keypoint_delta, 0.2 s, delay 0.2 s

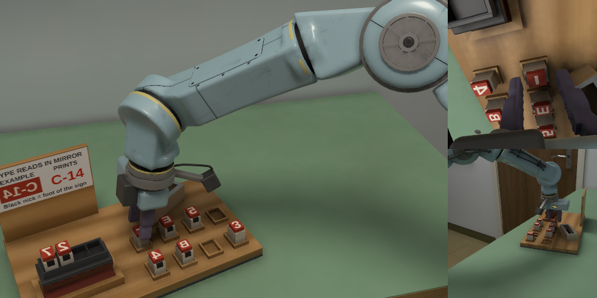R -118 534 599, -16 98 -8, -48 -1 88, 34. Base. Camera 1397, 0 55 84, 100 0 0

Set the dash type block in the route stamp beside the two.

R499516501500500500500500499 B500500500
